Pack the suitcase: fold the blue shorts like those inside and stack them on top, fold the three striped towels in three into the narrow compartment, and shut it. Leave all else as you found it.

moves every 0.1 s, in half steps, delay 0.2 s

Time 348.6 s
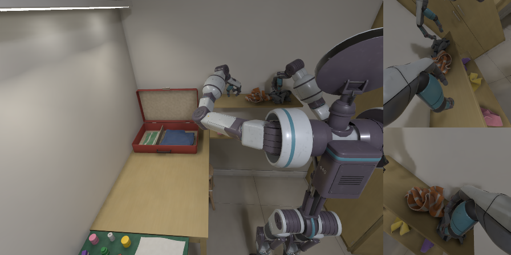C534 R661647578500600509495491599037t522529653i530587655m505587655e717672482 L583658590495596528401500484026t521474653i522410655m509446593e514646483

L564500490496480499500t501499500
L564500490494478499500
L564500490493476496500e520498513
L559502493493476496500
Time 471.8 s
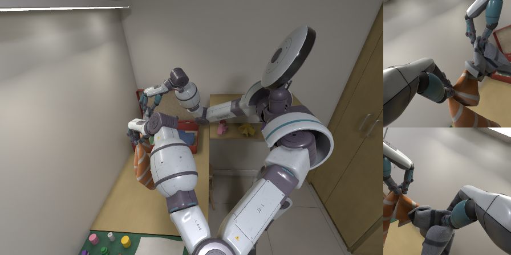C534 R435617464459590486415457470000t526552653i524574657m506566652e512673534 L431632413464591521578541454000t533451653i532430657m506444651e508642289

R508452475498474502500 L515524495503506503500
R508454475497474503500 L515524497503506503500
R505458477497476503500 L515524497502506502500
R504464480498480502500 L513520497502506502500
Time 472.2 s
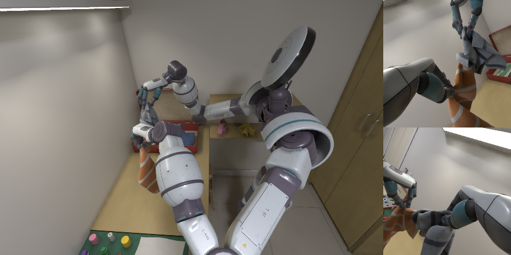C534 R438607458461589477424455454000t526553653i524574657m506565652e507667532 L435637412463589525575545451000t533451653i532430657m506444651e514645285

R505472487500484502500 L509514498502504502500
R504480491500488502500 L506510499502502502500
R501490496
hold
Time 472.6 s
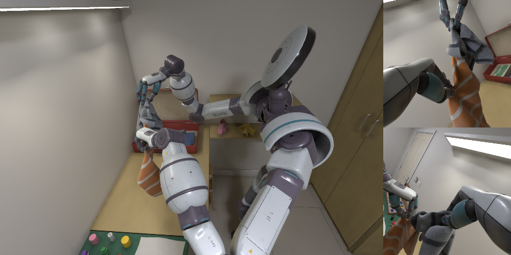C534 R439600454463588471432453444000t527553653i524574657m506565652e504664530 L437641411462588527572547449000t533451653i532430657m506444651e517647283

L500500500
hold
hold
hold
